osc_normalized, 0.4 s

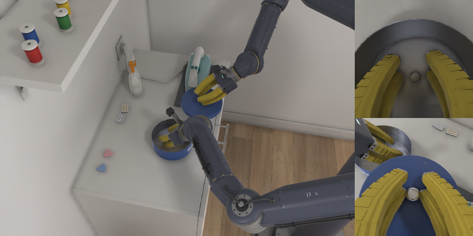R 644 -160 141, 72 40 -57, 48 -88 0, 19. L 746 -26 24, 56 -28 -78, -46 -89 0, 35. Camera 516 709 1105, 15 -61 -78, -97 -23 -1

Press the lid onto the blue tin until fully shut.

[0.000, 0.000, 0.000, 0.000, 0.000, 0.000, 0.71, -0.017, 0.011, 0.132, 0.000, 0.000, 0.000, 0.38]
